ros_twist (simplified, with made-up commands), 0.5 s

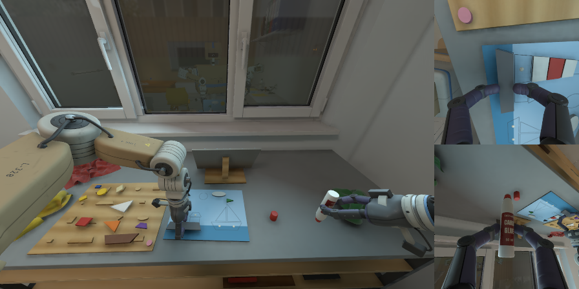R 440 -219 193, 50 48 -72, -68 73 1, 19, tips 0 -17 146, 0 18 146. L 370 209 22, 0 1 -100, 98 22 0, 20, tips 0 18 129, 0 -18 131. Base. Head 14 31. Camera 117 21 548, 83 21 -52, 25 -97 0

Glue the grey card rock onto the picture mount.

right_twist: {linear: {x: 0.000, y: 0.000, z: 0.000}, angular: {x: 0.00, y: 0.00, z: 0.00}}
right_gripper: {position: 0.004}
right_thumb: {thumb_x: 0.000, thumb_y: 0.000, thumb_z: 0.000}
right_index: {index_x: 0.000, index_y: 0.000, index_z: 0.000}
left_twist: {linear: {x: 0.001, y: 0.000, z: -0.023}, angular: {x: 0.00, y: 0.00, z: 0.02}}
left_gripper: {position: 0.005}
left_thumb: {thumb_x: 0.000, thumb_y: 0.002, thumb_z: 0.002}
left_index: {index_x: 0.000, index_y: 0.000, index_z: 0.000}
cmd_vel: {linear: {x: 0.000, y: 0.000}, angular: {z: 0.000}}
head: {pan: 0.00, tilt: 0.00}
